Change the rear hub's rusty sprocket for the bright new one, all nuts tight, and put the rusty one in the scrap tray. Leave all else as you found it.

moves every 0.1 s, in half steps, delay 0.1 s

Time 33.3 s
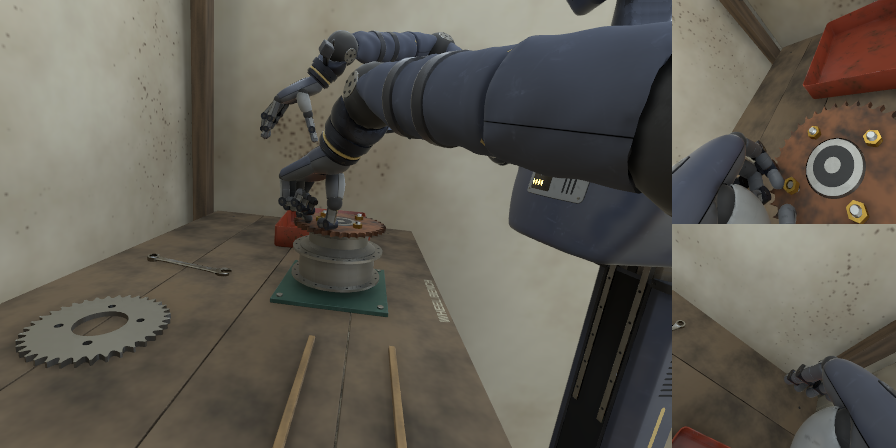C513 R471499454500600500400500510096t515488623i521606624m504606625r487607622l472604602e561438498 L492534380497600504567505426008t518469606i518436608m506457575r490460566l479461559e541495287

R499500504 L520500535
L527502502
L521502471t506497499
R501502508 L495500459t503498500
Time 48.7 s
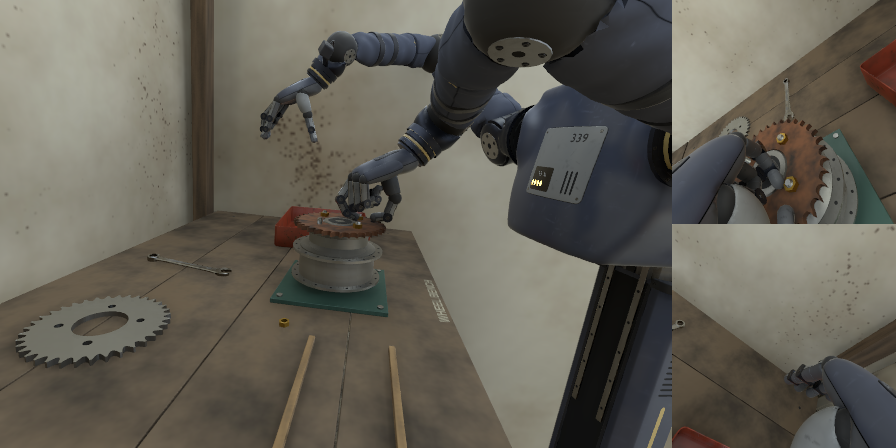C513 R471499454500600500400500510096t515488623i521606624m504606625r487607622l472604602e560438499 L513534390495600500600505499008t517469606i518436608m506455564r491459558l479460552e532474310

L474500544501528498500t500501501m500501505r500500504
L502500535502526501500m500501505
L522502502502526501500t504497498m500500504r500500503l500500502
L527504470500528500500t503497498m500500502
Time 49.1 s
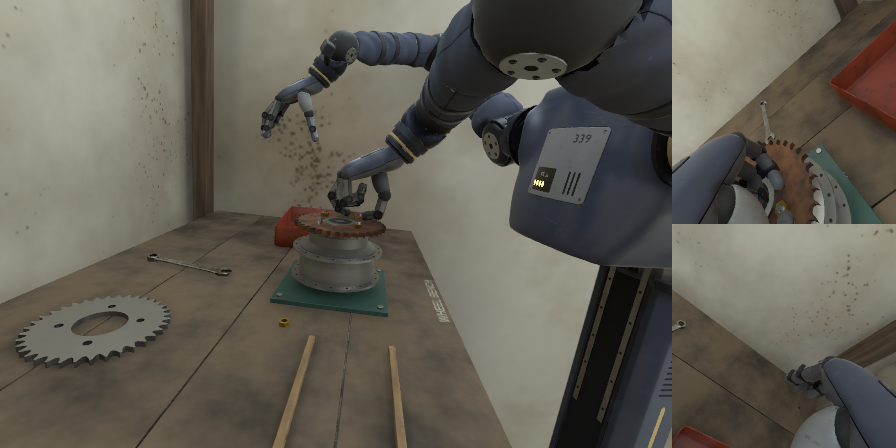C513 R471499454500600500400500509096t515488623i521606624m504606625r487607622l472604602e561438499 L511534397495600501597506478009t517470607i518437608m506456569r491459561l478460554e532476309

L511500455500528500500t501499499m500500501r500500502
L491500467501526498500l500500501
L474500507501526498500t499501500e507502482
L473500540500528500500t499501501m500500501l500500501e493500515
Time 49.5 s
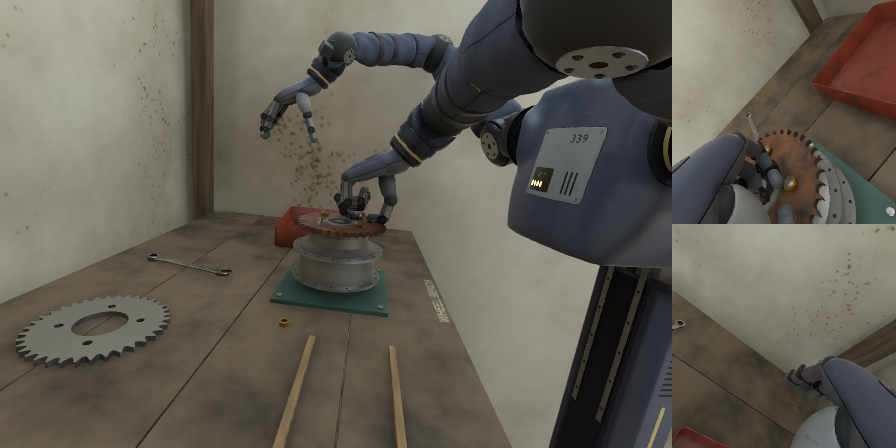C513 R471499453500600500400500510096t515488623i521606624m504606625r487607622l472604602e560438499 L510534391495600503590505456007t518469606i518437608m506456570r491459564l478460556e536477299

L495500550500528500500e489502522
L517500532502528501500m500500502r500500501l501501502e497502503
L524502493502526501500t505497498l501500501
L513502462498526499500l500500501
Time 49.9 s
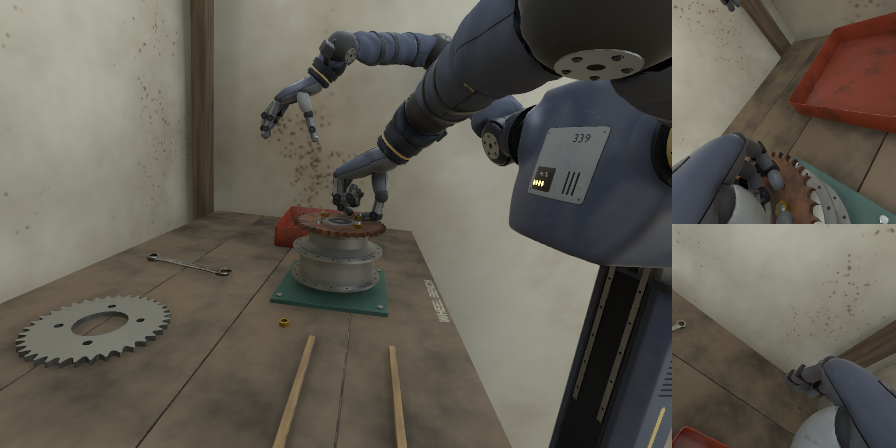C513 R471499454500600500400500509096t515488623i521606624m504606625r487607622l472604602e560438498 L512534396496600503578506438008t517470607i518437608m507457572r491459564l479461558e536477298

L493500455498528499500l500500501
L478500474501522498500
L477502512501512498500t499500500
L489500545
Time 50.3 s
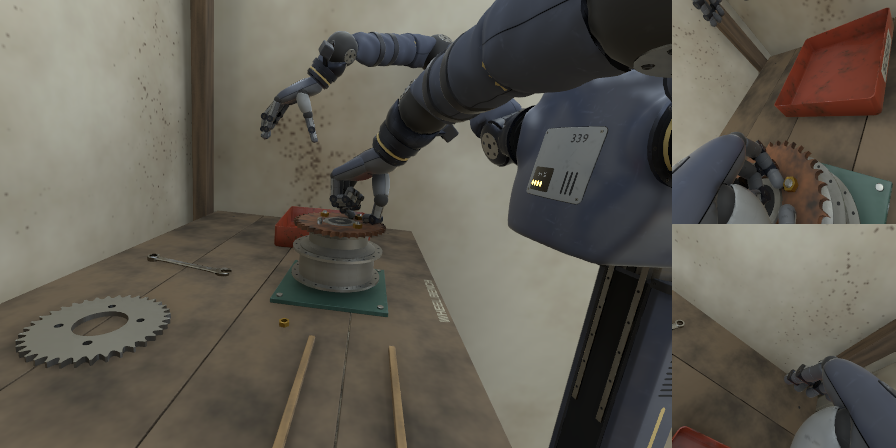C513 R471499454500600500400500510096t515488623i521606624m504606625r487607622l472604602e560438499 L509534391497600504568505427007t518469606i518436608m507457573r491459565l479461559e539478292

L511500550m500500501r499500501
L525500526e492494516
L526500490t505497499e509496486
L512502463t505497499e522498461
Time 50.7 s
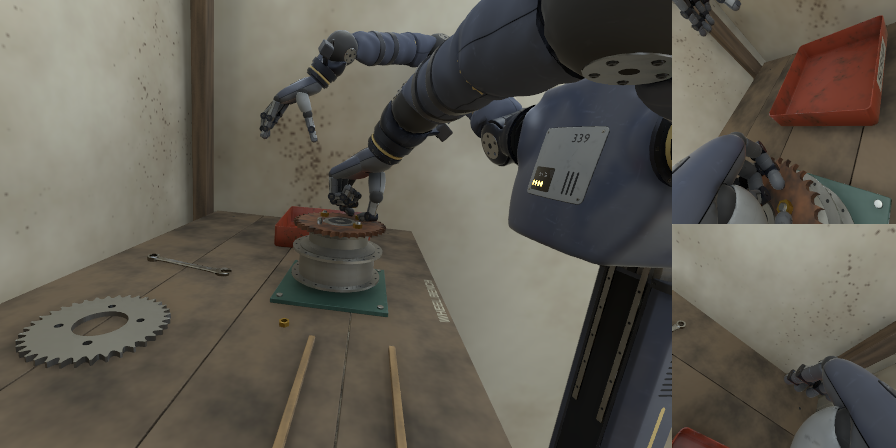C513 R471499453500600500400500509096t515488623i521606624m504606625r487607622l472604602e560438498 L512534396497600504567505426008t516470607i518436608m507457573r490460565l479461559e537478295

L489500457t501499500m500500501
L475502474500498500500l500500501
L479502513t499501500
L492500545
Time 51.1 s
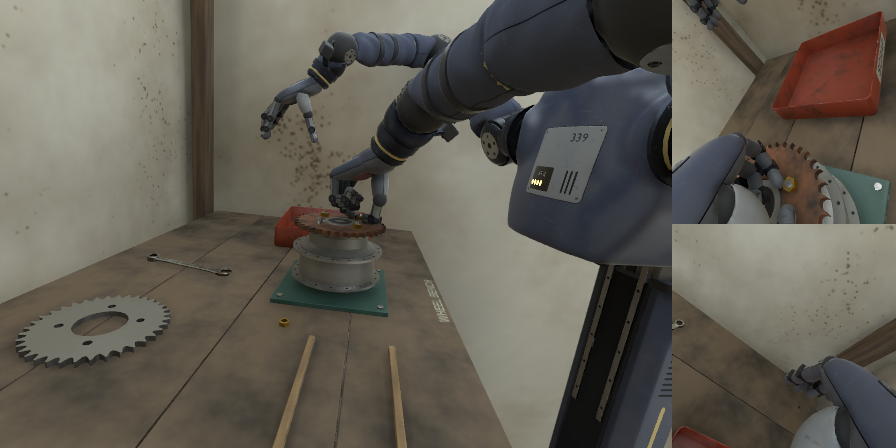C513 R471499454500600500400500510096t515488623i521606624m504606625r487607622l472604602e560438499 L509534392497600504568505427007t518469606i518436608m507457574r490459566l478461560e539478293

L512500549
L525500526
L526500490t506497499
L511502462t504497499e523494459
